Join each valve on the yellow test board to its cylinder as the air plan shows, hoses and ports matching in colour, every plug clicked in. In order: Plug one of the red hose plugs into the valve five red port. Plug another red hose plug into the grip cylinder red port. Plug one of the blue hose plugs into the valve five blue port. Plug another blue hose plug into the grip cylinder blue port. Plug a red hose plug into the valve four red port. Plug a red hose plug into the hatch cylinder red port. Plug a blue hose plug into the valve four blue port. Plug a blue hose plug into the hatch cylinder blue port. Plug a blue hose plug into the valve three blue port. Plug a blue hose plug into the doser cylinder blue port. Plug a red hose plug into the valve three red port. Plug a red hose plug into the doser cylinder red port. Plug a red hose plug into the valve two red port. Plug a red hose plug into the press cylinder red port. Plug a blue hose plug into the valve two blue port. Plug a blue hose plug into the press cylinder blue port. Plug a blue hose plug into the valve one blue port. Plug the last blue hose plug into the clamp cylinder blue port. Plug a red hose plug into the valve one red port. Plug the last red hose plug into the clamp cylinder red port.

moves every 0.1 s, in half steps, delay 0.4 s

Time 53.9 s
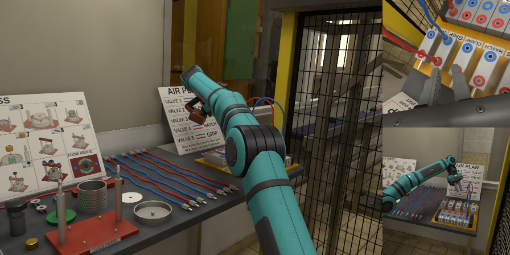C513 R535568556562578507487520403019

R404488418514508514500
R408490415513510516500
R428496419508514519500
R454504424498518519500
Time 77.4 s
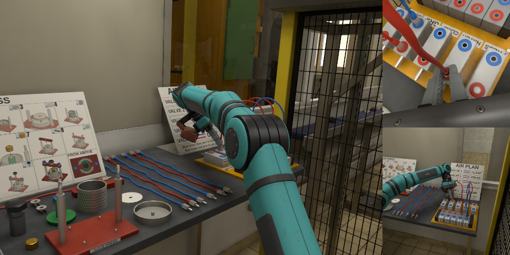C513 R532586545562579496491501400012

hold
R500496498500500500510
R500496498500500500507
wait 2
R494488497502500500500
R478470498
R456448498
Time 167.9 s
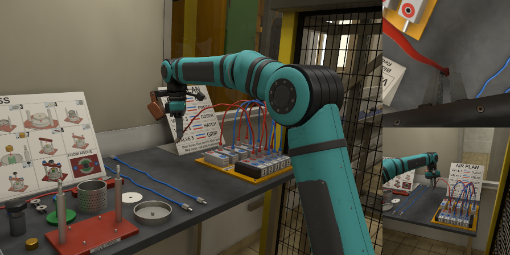C513 R495572527517599500492501400012

R569520505501508458500
R568532497501508462500
R564534493499506468500
R552534494500504476500
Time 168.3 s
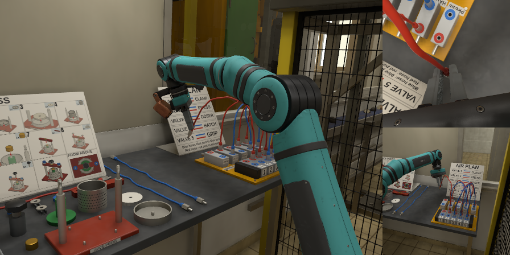C513 R506569535542591499487505401012

R538534496500502486500
R520522497
hold
hold
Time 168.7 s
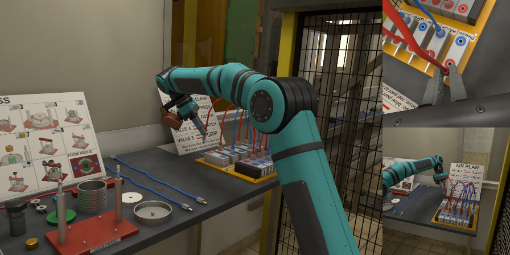C513 R518575535562579496484508402012

hold
R500506498498500500500
R502512498496500503500
R502512498496500503500
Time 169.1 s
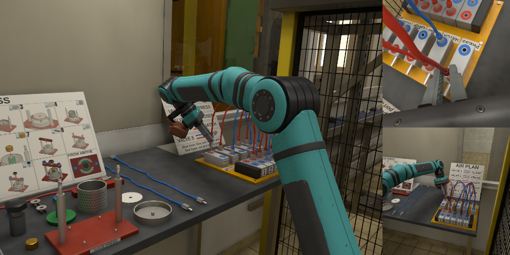C513 R522579535565576496483509402012

R501506496
R499508496
R500512498
R500510498
hold
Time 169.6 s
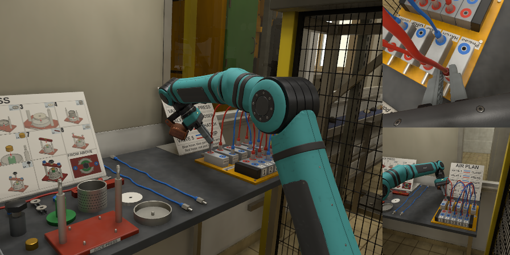C513 R522581535564577494483507402012

hold
R502508498499500504500
R502514498499500506500
R502518498499500506500
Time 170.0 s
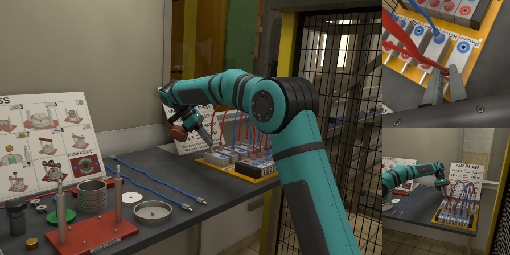C513 R522583535564576494483507402012

R502518498
R500524500
R500526500
R502522500
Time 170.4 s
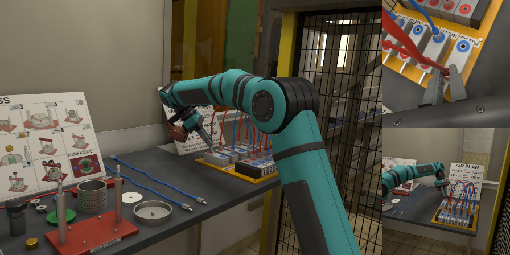C513 R522584535563578494483506402012

hold
R504500499
R504490497
hold
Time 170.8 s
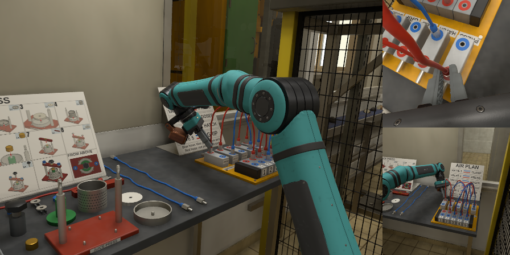C513 R521586535563578494483505402012

R504488497
hold
hold
R501496496500500500500
